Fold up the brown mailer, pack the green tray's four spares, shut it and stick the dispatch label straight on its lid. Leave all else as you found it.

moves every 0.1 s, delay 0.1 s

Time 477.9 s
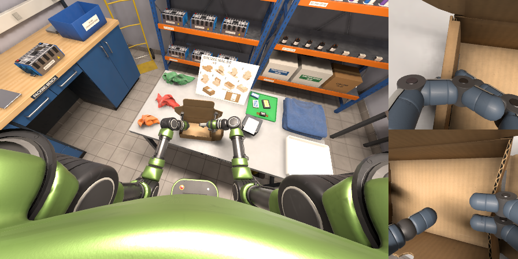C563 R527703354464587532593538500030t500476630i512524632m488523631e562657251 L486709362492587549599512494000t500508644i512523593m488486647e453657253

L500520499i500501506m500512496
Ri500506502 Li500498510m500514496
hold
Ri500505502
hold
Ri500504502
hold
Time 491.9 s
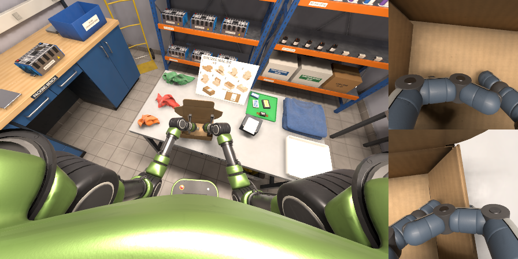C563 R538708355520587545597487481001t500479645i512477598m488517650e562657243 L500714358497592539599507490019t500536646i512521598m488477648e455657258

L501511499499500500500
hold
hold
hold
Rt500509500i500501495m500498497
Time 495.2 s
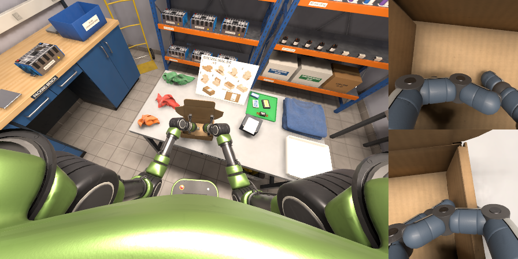C563 R538709356521586546597487480000t500490643i512477595m488523647e562657244 L500714358497592539599507490021t500539647i512521598m488480648e455657258

Rt500483502i500499507
Rt500487503i500501509
Ri500504510
Rt500498501i500506510
Ri500508509
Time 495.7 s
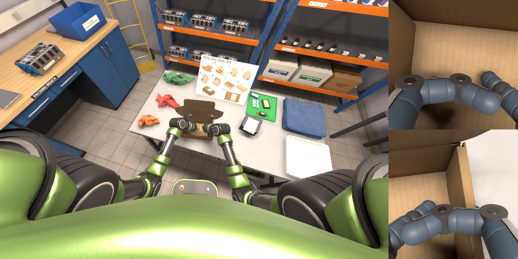C563 R538709356520586546597488480009t500473645i512476598m488523648e562657244 L500714358497592540599507490021t500539647i512521598m488480648e455657258

Ri500508508
R503521499i500508507m500497499
Ri500506507m500495498
Ri500504508m500493498
Ri500502509m500491498
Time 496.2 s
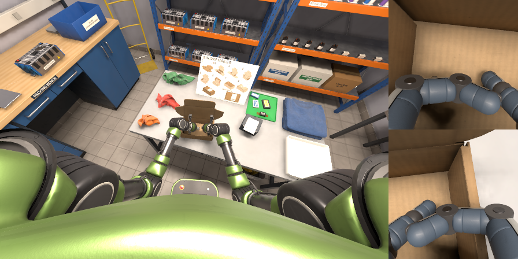C563 R537709356521586546597486480012t500473646i512480596m488525647e562657244 L500714358497592539599507490021t500539647i512521598m488481648e455657258

hold
R504518498
R506506498498499504500
R508491498498498506500
R509478498499498507500
R508467498501497507500i500501501m500499500
R504462499501498506500t500502499i500498495m500503500
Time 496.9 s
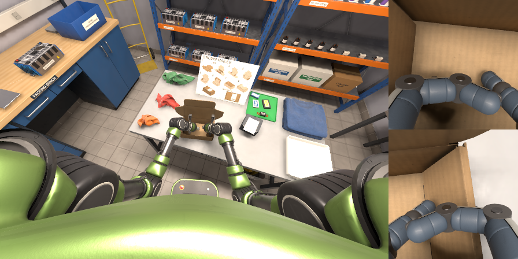C563 R539707354518588544598489482011t500472646i512480602m488521647e562657242 L500714357497592539599507490021t500539647i512521598m488480648e455657257

R501465499501498505500i500498495m500506501
R500476501t500501500m500505501
R500487501
Rm500499500
Rt500497500m500498499
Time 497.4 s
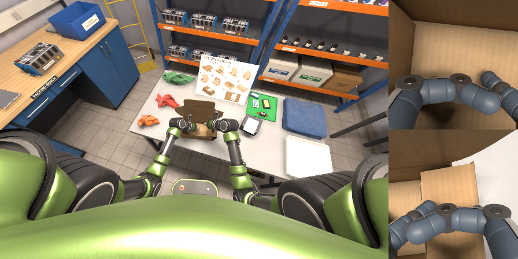C563 R539696354511588546599496484011t500474645i512479598m488526648e562657241 L500714357497592539599507490021t500538647i512521598m488480648e455657257

Rt500495500
Rt500494500m500499499
R502500500500499501500t500495500
R514499498501495510500
R527497496503490520500
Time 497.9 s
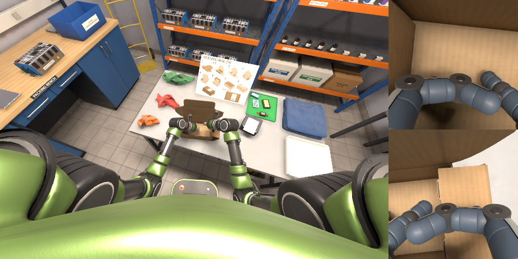C563 R539695354511588546599496484016t500468645i512479598m488524647e562657241 L500714357497592539599507490021t500538647i512521598m488480647e455657257

R538493495508484527500t500499500
R543491495514481530500
R545506495517478531500
R544522494518479531500
R533524496514484524500
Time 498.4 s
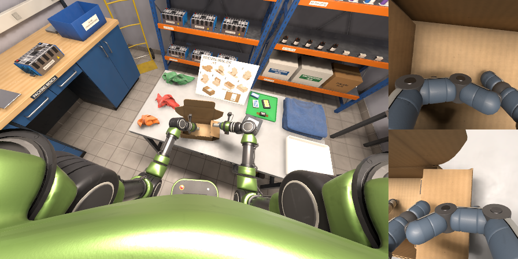C563 R551694352475581553596527505018t500467645i512479598m488524647e562657240 L500714357497592539599507490021t500538646i512521598m488480647e454657257

hold
hold
R502502500501499502500
hold
hold
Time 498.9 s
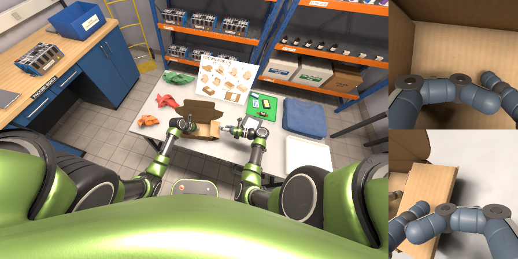C563 R559699351451566557587545523018t500467645i512479598m488524647e564657246 L500714357497592539599507490021t500538646i512521598m488480647e454657257

hold
Rt500490500m500490500
Rt500488500m500487500
hold
hold
hold
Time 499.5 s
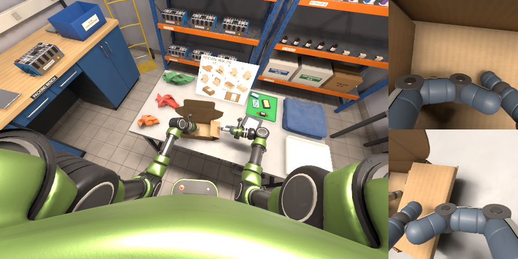C563 R559699351451566557587545522023t500456646i512479598m488514647e564657246 L500714357497592539599507490021t500538646i512521598m488480647e454657257

hold
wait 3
R499512501501496505500
R497522501501492510500
R490522502500491513500
R484513503499492511500
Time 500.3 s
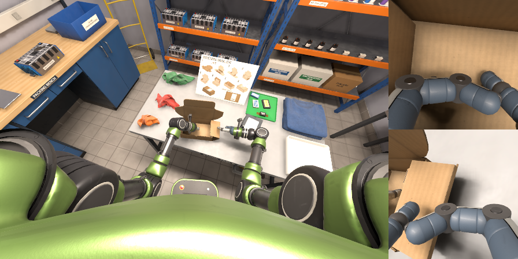C563 R559702351447564556584548525023t500455645i512479598m488511647e566657249 L500714358498592539599507490021t500538646i512521598m488480647e455657257

R480502504497496506500
R479495504495499501500
R479491504494502497500
R479491504493504494500
R479494504491506492500
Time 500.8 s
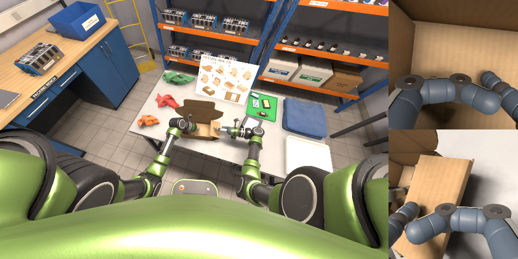C563 R552704352439561550579555528023t500455645i512479598m488511647e567656253 L500714357497592539599507490021t500538646i512521598m488480647e454657257

R478497504490507490500m500500499
R477501504491509487500m500499499
R477504504493510483500m500499498
R481507503494512478500m500498499
R487509502495514474500
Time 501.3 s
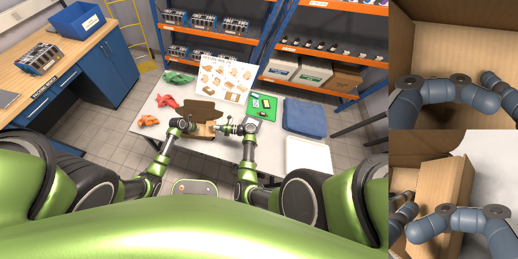C563 R544703353454575547588546514023t500455645i512479598m488512646e563657247 L500714357497592539599507490021t500538646i512521598m488480647e454657257

R491509502496516472500m500498501
R493507502498515473500m500498502
R495503502499511480500
hold
R499500501500503495500m500497499
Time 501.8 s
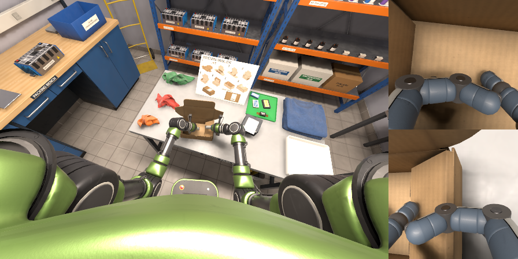C563 R541706354491588547599514495024t500455645i512479598m488512648e562657241 L500714357497592539599507490021t500538646i512521598m488480647e455657257

Rm500497498
Rm500497496
Rm500498497
Rt500510500m500498496
Rt500520501
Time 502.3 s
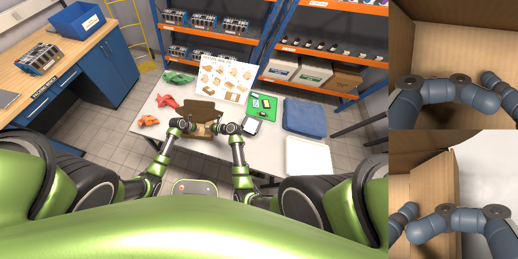C563 R541706354496588548599509492023t500454645i512479598m488511646e562657240 L500714357497592539599507490021t500538646i512521598m488480647e454657257

Rt500522500m500498499
Rt500524497m500496501
Rt500526493m500494502
Rt500527490m500491501
R500501501t500525489m500492501
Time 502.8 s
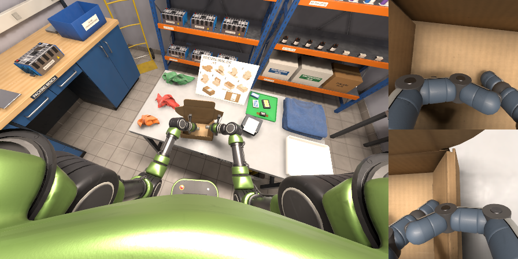C563 R541706354496588548599509492000t500481644i512479598m488512647e562657240 L500714357497592539599507490021t500538646i512521598m488480647e455657257

Rt500522490
Rt500521491m500493497
hold
hold
hold
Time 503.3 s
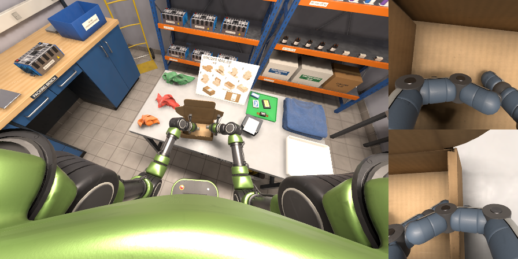C563 R540706354496588547599509492000t500492642i512479598m488514649e562657240 L500714357497592539599507490021t500539646i512521598m488480647e455657257

Rm500496497
hold
Rm500495496
R504501500500501499500m500491495
R503502501499505493500m500487494
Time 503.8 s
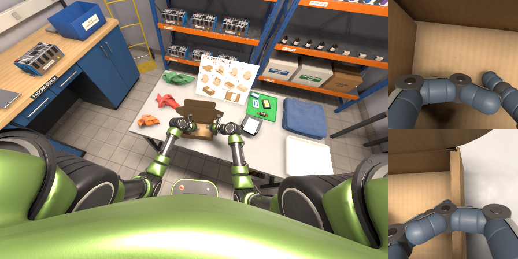C563 R540707354495588547599509492000t500494642i512479598m488517648e562657240 L500714357497592539599507490021t500540646i512521598m488481648e455657257

R502503501498508487500m500483492
R501505501498511482500
R501506501498511481500
R502506501499509485500m500492500
Rm500489499
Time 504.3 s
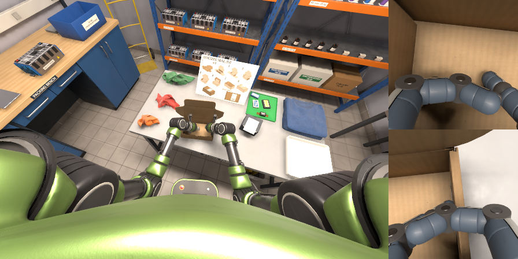C563 R540707355516588545598492482000t500496641i512479598m488515647e562657241 L500714358497592539599507490021t500540647i512521598m488481648e455657257

Rm500488499
Rm500485497
Rm500482494
Rm500480492
hold
R503508501499500501500
R502512501499499502500m500495496
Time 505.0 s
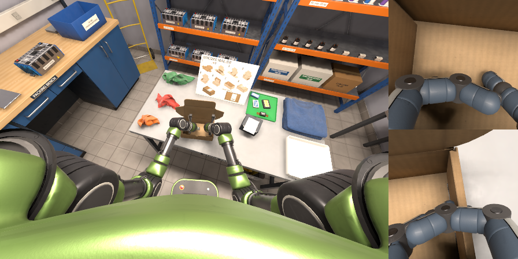C563 R540707355522587545597486479000t500496641i512479598m488515649e562657242 L500714358497592539599507490021t500540647i512521598m488481648e455657257

R502515501
R502518500m500493496
R504519499m500486494
R505521499i500499501
R505521499i500499502
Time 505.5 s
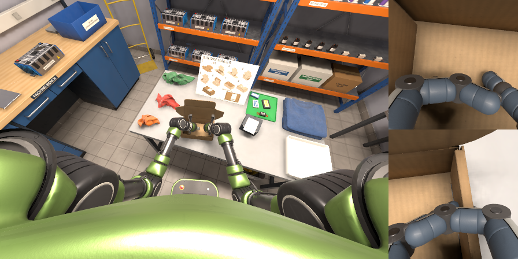C563 R539709356520587545597488480000t500500638i512479596m488520648e562657243 L500714358497592539599507490021t500540647i512521598m488481648e455657258

R505521499
hold
hold
Ri500501503
Ri500501504
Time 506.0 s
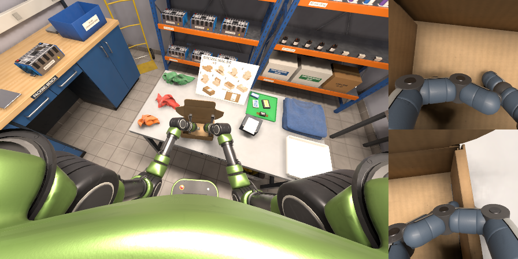C563 R539709356521587546597487480000t500500638i512478596m488520647e562657244 L500714358497592539599507490021t500540647i512521598m488482648e455657258

Ri500501506
Ri500501507
Ri500501508
Ri500501509
Rt500490505i500501501m500504500
Rt500475508m500507500
Rt500477507i500502501m500510500
Rt500478504i500503507m500505500
Rt500480500i500504512m500499500 L498512498
Rt500481499i500506514m500496500
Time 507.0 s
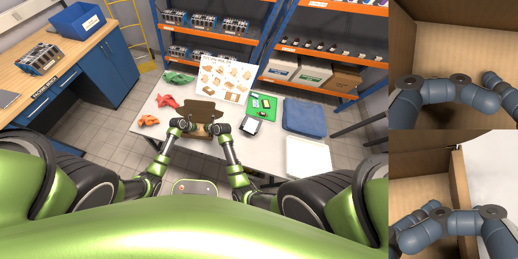C563 R539710356520587545597488480008t500477646i512477591m488528647e562657244 L500714358497592539599507490021t500540647i512521598m488481648e455657258

Rt500483498i500507515m500496500
Rt500490499i500507515
Ri500507514
Ri500508514
Ri500507514
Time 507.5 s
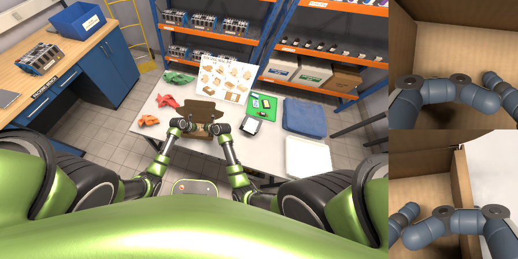C563 R539709356521587545597487480028t500455645i512478594m488523647e562657244 L500714358497592539599507490021t500540647i512521598m488482648e455657258

Ri500507514
hold
Ri500506513
hold
R505516498
R508504498499499503500i500505512
R510490497499498505500
R511477498500497506500i500505512
